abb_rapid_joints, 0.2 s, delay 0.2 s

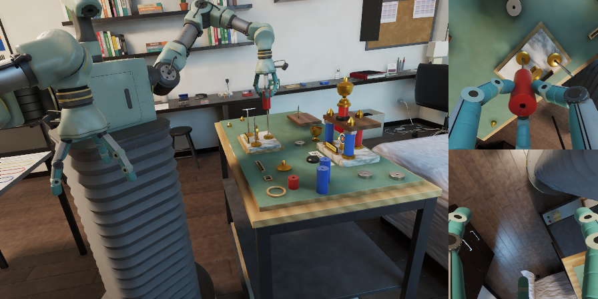R joints 95 38 -74 130 -119 127 139, 354 -146 233, 0 0 -100, 0 100 0, 142, tips 0 -82 147, 71 41 147, -71 41 147. L joints 25 134 -56 105 -75 74 -94, 182 626 242, 0 0 -100, 66 -75 0, 28, tips 0 21 146, 19 -11 146, -20 -12 146. Torso joints 385. Base. Camera 929 -271 463, -71 60 -37, 67 74 -10
T_ROB_R: MoveAbsJ [95.2,38.2,-73.8,130.3,-119.4,127.3,139.2], vmax, fine, tool0;
T_ROB_R: g_MoveTo 142.1;
T_ROB_R: Set_thumb [0.0,-81.8,146.7];
T_ROB_R: Set_index [70.7,40.8,146.7];
T_ROB_R: Set_middle [-70.7,40.8,146.7];
T_ROB_L: MoveAbsJ [25.4,133.8,-55.8,105.2,-74.5,74.1,-93.7], vmax, fine, tool0;
T_ROB_L: g_MoveTo 27.7;
T_ROB_L: Set_thumb [0.0,20.8,146.1];
T_ROB_L: Set_index [18.7,-11.0,146.2];
T_ROB_L: Set_middle [-20.0,-11.7,146.2];
Set_torso [385.4];
Set_base [0.0,0.0,0.0];

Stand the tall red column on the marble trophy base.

T_ROB_L: MoveAbsJ [25.3,133.1,-56.2,105.3,-75.0,73.1,-92.9], vmax, fine, tool0;
T_ROB_L: g_MoveTo 12.8;
T_ROB_L: Set_thumb [0.0,6.3,139.3];
T_ROB_L: Set_index [0.7,0.0,136.2];
T_ROB_L: Set_middle [-0.9,-1.1,135.9];
Set_base [0.0,-0.1,0.0];
